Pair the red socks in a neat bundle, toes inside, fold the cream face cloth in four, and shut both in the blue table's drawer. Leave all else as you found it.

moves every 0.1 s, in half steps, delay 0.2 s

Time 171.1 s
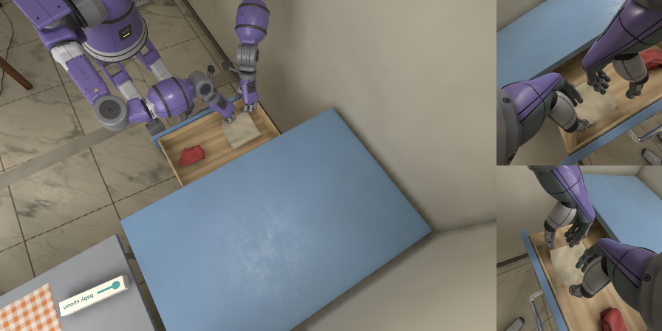C568 R475745405479594527588530464038t515520624i521573625m504573626r487573622e398684362 L494745415472594519458470586038t515480624i521427625m504427625r488426622e502656493

R503506506502486482500t500492500i500508500m500508500r500509500 L501470513489504488500
R503512509504474463500 L502438523478506477500
R501514513505466452500i500505500 L500422530473508471500e485478590
R501516513505464449500 L500420533473508471500
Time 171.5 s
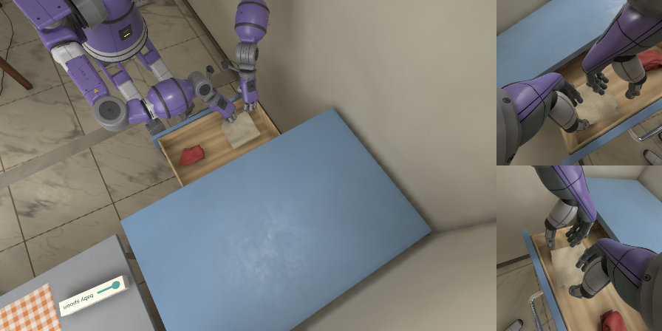C568 R476746405485595526593523470048t515516625i521579625m504578626r487579622e394686360 L494741416478596515458477588038t515480624i521427625m504427625r488426622e501654500

R502516511506464451500 L500422530473508473500
R504520510508466452500 L502428528474508475500
R504522510507470458500 L501456518484504482500
R504526510506476465500 L500486506
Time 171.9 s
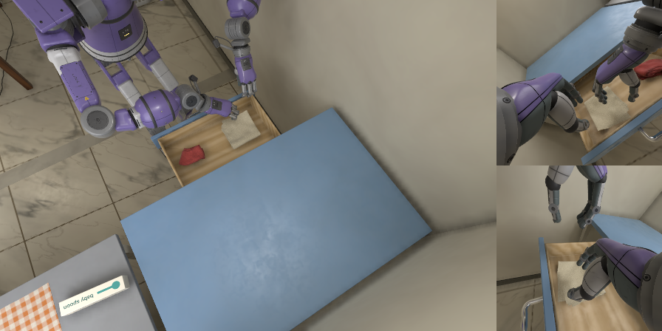C568 R478749408512595529599488496054t515512625i521581625m504581626r487582622e382693358 L495724422499600495461504592038t515480624i521427625m504427625r488426622e495653520

R505532509504482472500 L501500499
R504540510502486479500
R505546512502490487500
R505550512
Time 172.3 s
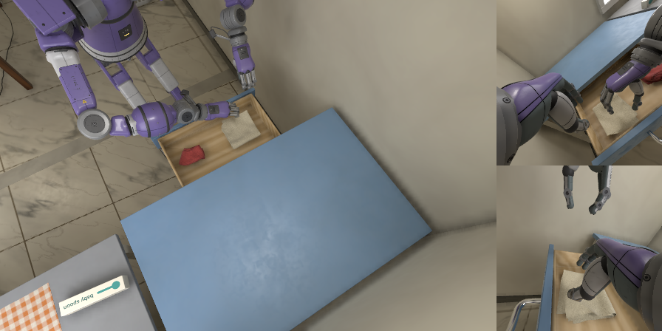C568 R479755410529589536593465512054t515512625i521581625m504581626r487582622e380697360 L495720423504599491462510592038t515480624i521427625m504427625r488426622e494653522

R507552510
R505550509
R503532506
R500512503
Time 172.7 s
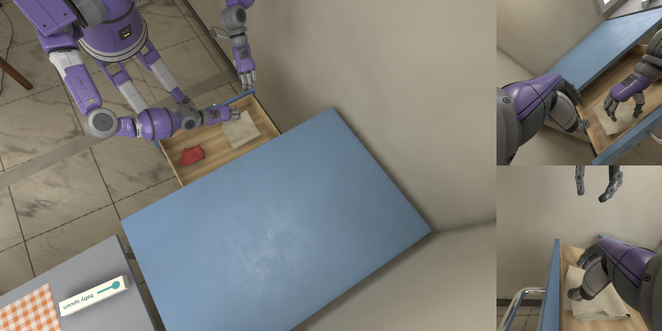C568 R480764412531587537591461514054t515512625i521581625m504581626r487582622e382700363 L495720423504599491462510592038t515480624i521427625m504427625r488426622e494653522

hold
hold
R500508500
R500516500
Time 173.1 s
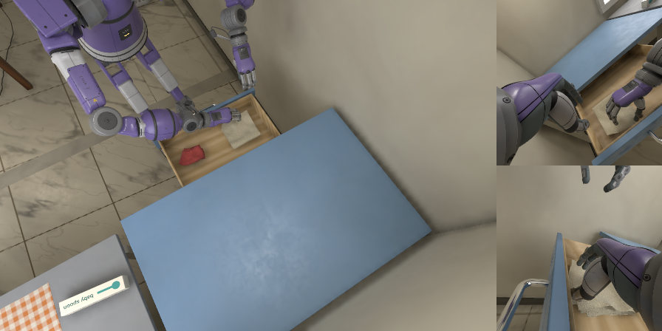C568 R480768413531587537591462514054t515512625i521581625m504581626r487582622e384702365 L495720423504599491462510592038t515480624i521427625m504427625r488426622e494653522

R500520500
R499518499
R495512494t500499500
R492512488500500500500
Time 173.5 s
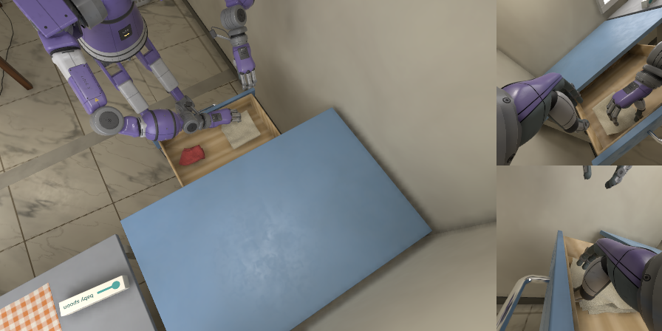C568 R481771413531587537591461514053t515513624i521581625m504581626r487582622e384702366 L495720423504599491462510592038t515480624i521427625m504427625r488426622e494653522

R492510486t499496500
R491508484t497494500
R491506484t495492500
R492506486t495491500
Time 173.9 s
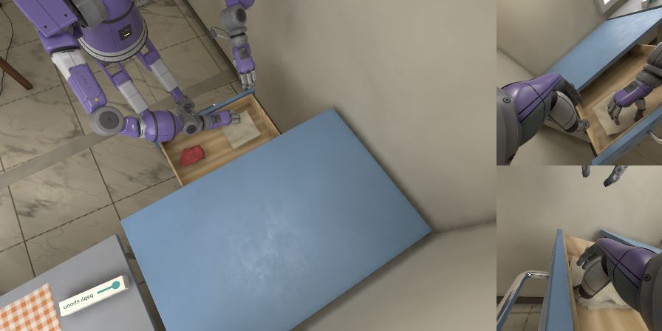C568 R480772412531587538591461514049t518517624i521581625m504581626r487582622e384702366 L495721424504599491462510592038t515480624i521427625m504427625r488426622e494653522

R493506490t494490500
Rt494490500
Rt493489500
Rt494489500
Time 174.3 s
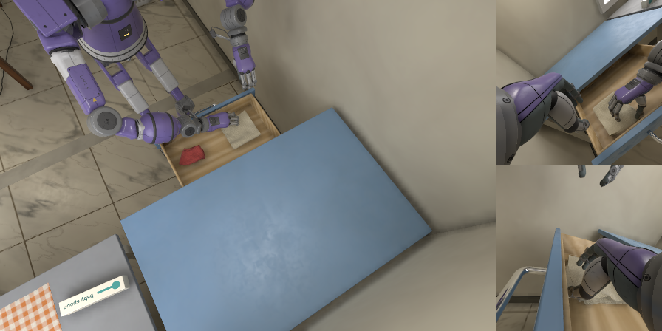C568 R478771409531587538591461514051t517516624i521581625m504581626r487582622e383701364 L495720424504599491462510592038t515480624i521427625m504427625r488426622e494653522

Rt493488500
R493506495
R489502494t493488500
R490488495t494488499
R492468497
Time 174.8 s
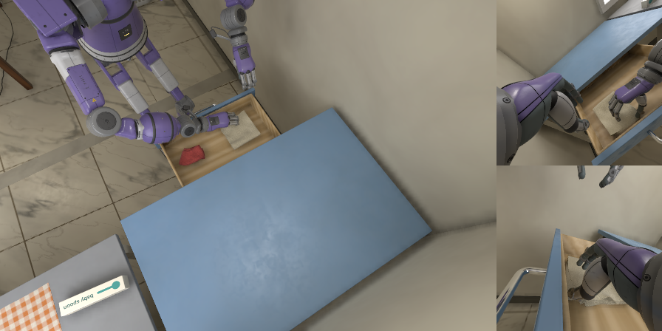C568 R478771409531587538591461514053t515513624i521581625m504581626r487582622e383700364 L495720424504599491462510592038t515480624i521427625m504427625r488426622e494653522

R496444496t499494499
R498428489t504506500
R498422486t505509501
R498420486
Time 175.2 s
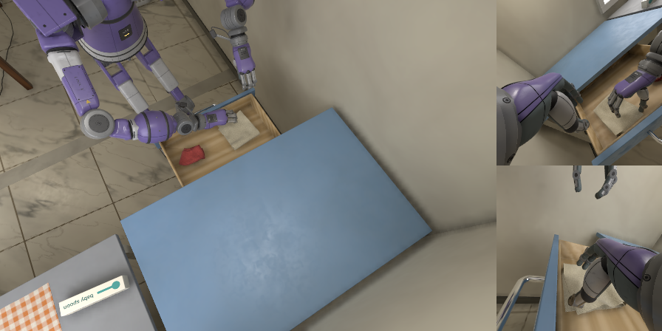C568 R477763408531587537591461514064t510502623i521581625m504581626r487582622e379698361 L495720423504599491462510592038t515480624i521427625m504427625r488426622e494653522

R498418486
R496424487t501502500
R497452491
R499484499
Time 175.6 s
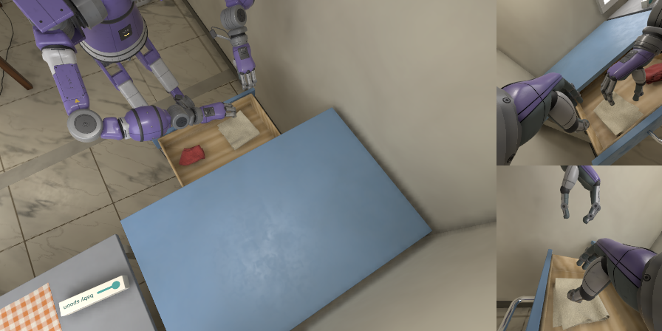C568 R476746405531587537591461514055t514511624i521581625m504581626r487582622e377689354 L495720423504599491462510592038t515480624i521427625m504427625r488426622e494653522

hold
hold
R468502497494518503500t500503500i500497500m500497499r500497500e444552511
R435504492488536508500t500505500i500495500m500494499r500495500
